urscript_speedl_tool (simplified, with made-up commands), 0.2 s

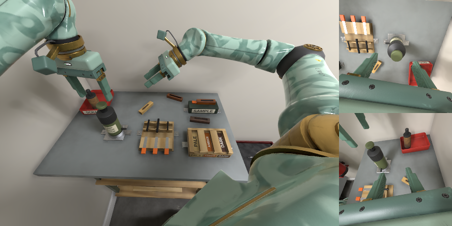R -81 258 413, -81 58 -13, -15 1 99, 47. L -226 236 297, 0 100 0, -98 0 20, 80. Base. Head -37 47. Camera 451, 0 73 68, 100 0 0

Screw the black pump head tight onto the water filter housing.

right: speedl(in_tool([0.000, 0.000, 0.000, 0.00, 0.00, 0.00]), a=5)
right: rq_move(147)
left: speedl(in_tool([0.067, -0.033, -0.119, 0.00, 0.00, 0.00]), a=5)
left: rq_move(70)
set_base([0.000, 0.000, 0.00])
set_head([0.00, 0.00])
